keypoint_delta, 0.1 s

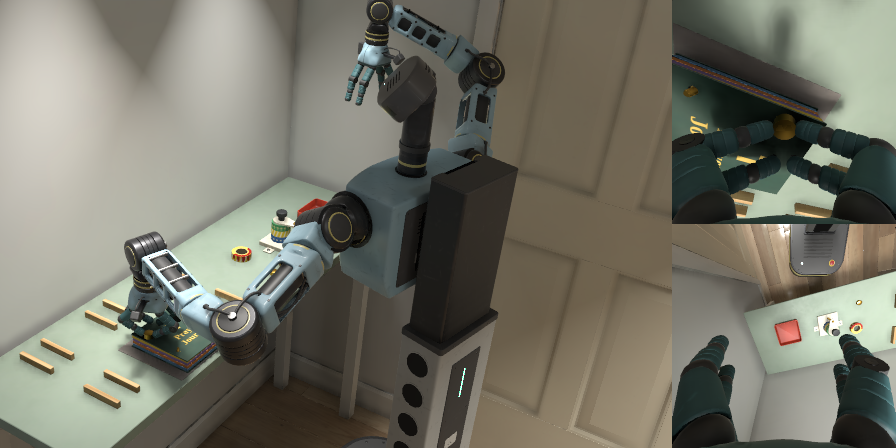R 147 688 1981, 0 100 0, -69 0 -72, 112, tips 19 -66 131, 19 66 131, -19 66 131, -19 -66 131. L -313 1073 1412, 1 100 9, -99 0 14, 16, tips 19 16 108, 19 -16 108, -19 -11 106, -19 10 105. Base. Camera 1104, 4 48 88, 100 -8 0

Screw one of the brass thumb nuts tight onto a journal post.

R500500500500500500500500500t500500500i500500500m500500500r500500500 L506500497532500506491500486t500496498i500505497m500500499r500500500 B500500500
